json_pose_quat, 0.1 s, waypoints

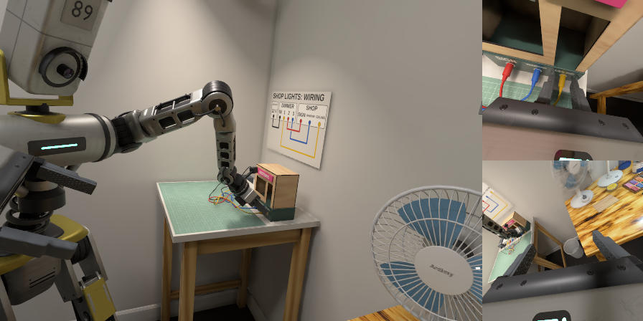R 370 -135 1090, 55 72 -43, 64 -69 -32, 110. L 379 576 861, 49 55 -68, 75 -66 0, 31. Base. Camera 704 -347 1256, -41 89 -21, 89 44 9
{"right": {"position": [0.370, -0.135, 1.090], "rotation": [0.319, -0.814, -0.228, -0.429], "gripper": 0.110}, "left": {"position": [0.379, 0.576, 0.861], "rotation": [0.164, -0.836, -0.377, -0.365], "gripper": 0.031}, "base": [0.000, 0.000, 0.000]}

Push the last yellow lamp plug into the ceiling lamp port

{"left": {"position": [0.355, 0.549, 0.900]}, "base": [-0.001, 0.000, 0.000]}
